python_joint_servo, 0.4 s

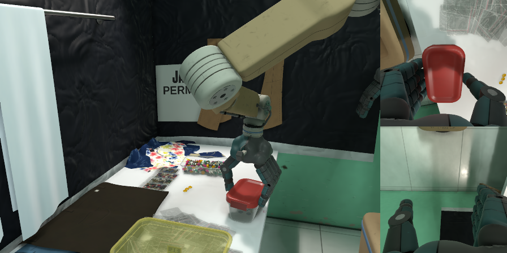R joints 69 -8 46 4 -103 -65, 668 15 260, 0 0 -100, 0 100 0, 156, tips 0 -96 181, 43 93 184, 14 93 184, -14 93 184, -43 93 184. L joints -28 53 118 -138 73 96, 221 478 82, 2 5 -100, 16 99 5, 91, tips 0 60 180, 43 -57 184, 14 -57 184, -14 -57 184, -43 -57 184. Torso joints 285. Camera -734 352 542, 92 30 -26, 31 -95 -2
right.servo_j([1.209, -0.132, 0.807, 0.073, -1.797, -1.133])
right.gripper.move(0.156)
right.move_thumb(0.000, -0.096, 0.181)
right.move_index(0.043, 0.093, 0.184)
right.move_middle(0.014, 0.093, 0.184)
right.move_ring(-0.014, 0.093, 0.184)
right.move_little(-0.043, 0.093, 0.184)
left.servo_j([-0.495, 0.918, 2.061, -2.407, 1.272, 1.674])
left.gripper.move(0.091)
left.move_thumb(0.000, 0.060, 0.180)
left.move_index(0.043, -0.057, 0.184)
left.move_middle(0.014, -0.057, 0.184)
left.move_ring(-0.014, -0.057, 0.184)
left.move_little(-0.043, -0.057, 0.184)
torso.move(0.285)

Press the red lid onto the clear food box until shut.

right.servo_j([1.210, -0.132, 0.805, 0.073, -1.797, -1.133])
left.servo_j([-0.510, 0.940, 2.036, -2.358, 1.209, 1.652])
left.gripper.move(0.076)
left.move_thumb(0.000, 0.028, 0.176)
left.move_index(0.043, -0.041, 0.183)
left.move_middle(0.014, -0.041, 0.183)
left.move_ring(-0.014, -0.041, 0.183)
left.move_little(-0.043, -0.041, 0.183)
